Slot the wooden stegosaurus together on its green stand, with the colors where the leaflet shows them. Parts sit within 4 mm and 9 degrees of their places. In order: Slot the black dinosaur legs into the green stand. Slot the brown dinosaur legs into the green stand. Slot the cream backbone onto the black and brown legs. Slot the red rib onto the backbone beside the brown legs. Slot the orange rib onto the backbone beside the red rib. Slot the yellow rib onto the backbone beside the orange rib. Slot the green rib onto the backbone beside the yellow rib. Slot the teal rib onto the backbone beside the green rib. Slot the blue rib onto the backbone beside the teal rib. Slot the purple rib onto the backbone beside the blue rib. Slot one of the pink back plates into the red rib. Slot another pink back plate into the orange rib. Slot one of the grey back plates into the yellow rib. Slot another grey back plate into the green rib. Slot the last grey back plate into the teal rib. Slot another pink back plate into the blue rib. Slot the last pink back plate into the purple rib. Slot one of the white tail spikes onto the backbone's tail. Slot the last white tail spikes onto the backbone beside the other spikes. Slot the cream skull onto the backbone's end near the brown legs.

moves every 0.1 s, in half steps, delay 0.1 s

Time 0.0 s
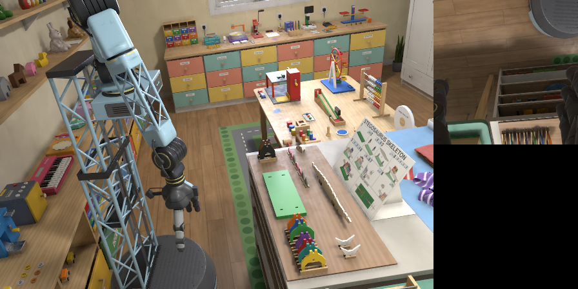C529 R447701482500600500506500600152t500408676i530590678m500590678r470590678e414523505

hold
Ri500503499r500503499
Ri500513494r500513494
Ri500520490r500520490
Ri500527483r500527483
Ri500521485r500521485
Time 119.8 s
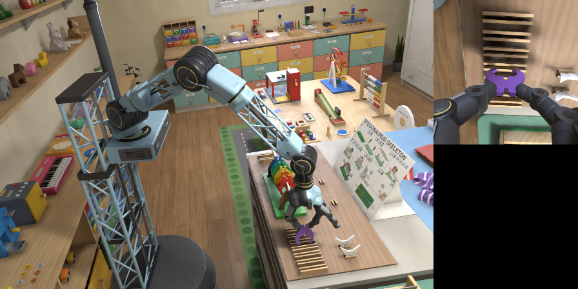C529 R551730505500600500600500509023t500476675i530605671m500523678r470605671e470583537

R496398542i500494503r500491504
R496404557
R494416574r500495502
R495430586i500497501
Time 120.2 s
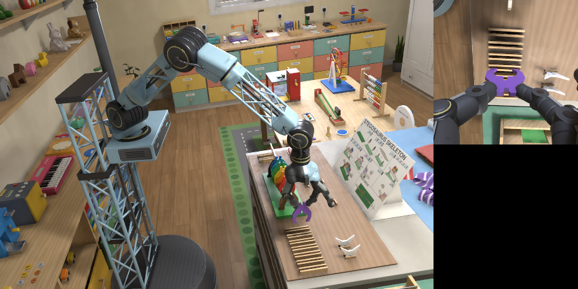C529 R550710515501600499600499509023t500476675i530599675m500523678r470596675e464568546

R494446598
R493460605502500500500i500496501
R492470609
R490478610
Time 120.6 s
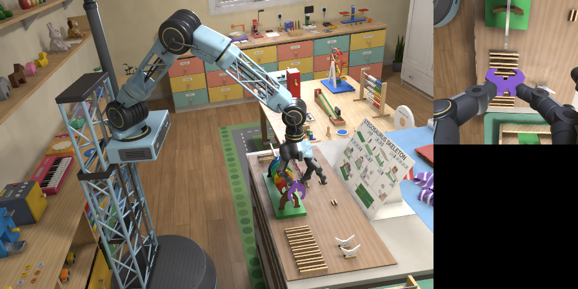C529 R549701536501600500600499509023t500476675i530594676m500523678r470595676e461557557

R491482614500502502500e494468551
R491482614
R491480612
R491482612502500500500
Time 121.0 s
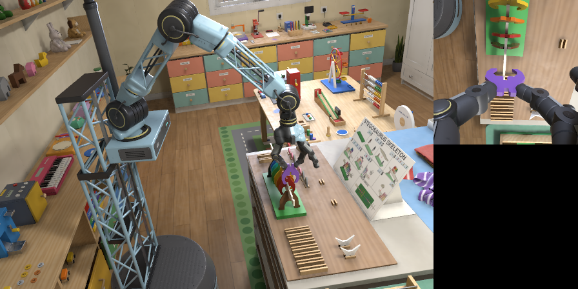C529 R547698559501600500600499508023t500476675i530594676m500523678r470595676e460551568

R491482614
R491482612
R491482612
R491484612
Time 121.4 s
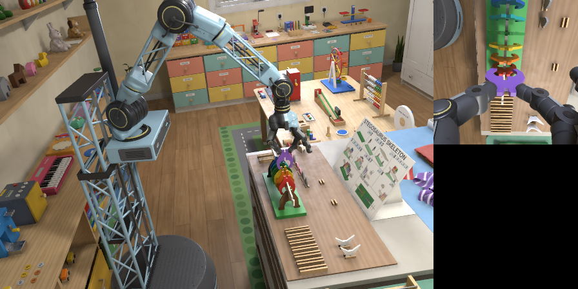C529 R545694581502600500600498508023t500476675i530594676m500523678r470595676e459546580

R493484611
R491486612500500500500
R491498612
R492514609502500500500
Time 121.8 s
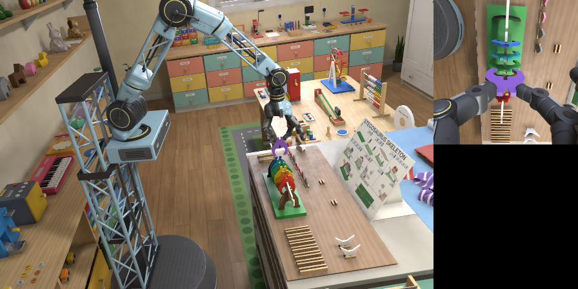C529 R544692604502600500600498508023t500476675i530594676m500523678r470595676e458544591

R494542590
R496574559
R497590528e552542512
R498588509e548544502
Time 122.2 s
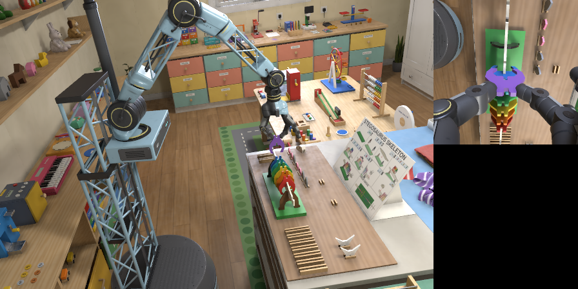C529 R543704617501600501600499508023t500476675i530594676m500523678r470595676e466549597

R500568500e537534501
R500546500e525524502
R500526500e513512503
Re504504501
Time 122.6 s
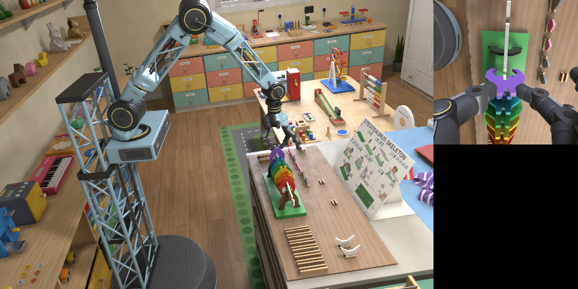C529 R543715618501600501600499508023t500476675i530594676m500523678r470595676e472555598

hold
R500498500
hold
hold
R500504500500500498500
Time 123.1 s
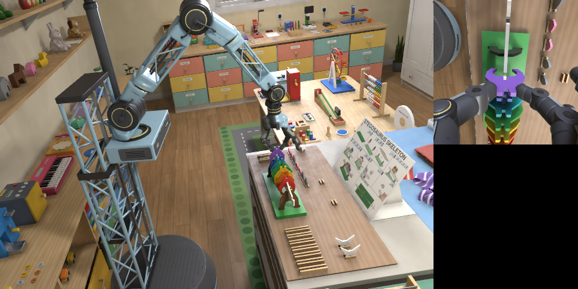C529 R543715618502600501600498508023t500476675i530594676m500523678r470595676e472555598

R498508500499500496500
R499512502
R498510500
R500512500
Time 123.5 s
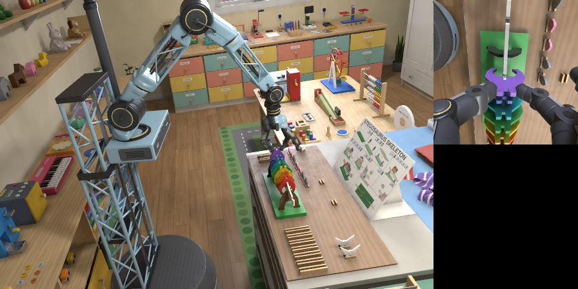C529 R543717618503600501600496508023t500476675i530594676m500523678r470595676e473555599

R500512500
R500512500
R500510500
R498510500
